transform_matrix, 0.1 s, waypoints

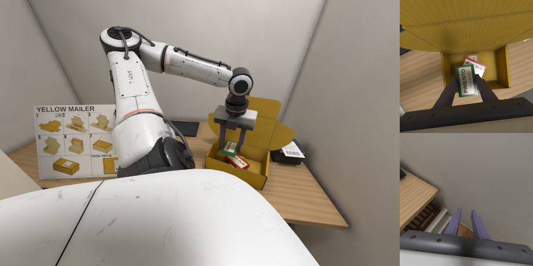R 425 -12 1002, 62 10 -78, 12 -99 -3, 30. L 284 478 979, 9 15 -99, 82 -57 -1, 55. Base. Head 80 33. Camera 86 88 1314, 15 83 -54, 98 -18 0
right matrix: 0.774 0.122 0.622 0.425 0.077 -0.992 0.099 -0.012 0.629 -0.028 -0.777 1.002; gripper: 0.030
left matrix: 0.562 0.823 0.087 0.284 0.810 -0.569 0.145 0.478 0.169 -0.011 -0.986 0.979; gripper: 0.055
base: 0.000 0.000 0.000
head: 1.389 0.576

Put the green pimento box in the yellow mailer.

right matrix: 0.774 0.122 0.621 0.425 0.077 -0.992 0.099 -0.012 0.629 -0.029 -0.777 1.002
left matrix: 0.576 0.796 0.185 0.325 0.759 -0.605 0.241 0.486 0.304 0.002 -0.953 0.969; gripper: 0.045
head: 1.376 0.576
